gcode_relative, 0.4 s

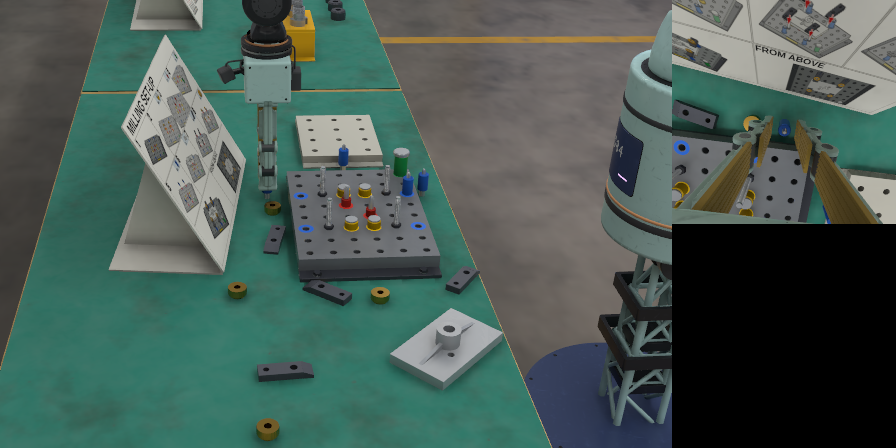R 826 -8 48, 0 0 -100, 0 -100 0, 38. Camera 902 1644 904, -11 -86 -50, -99 11 3

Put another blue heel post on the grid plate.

G91 G1 X0.3 Y-0.2 Z-13.6
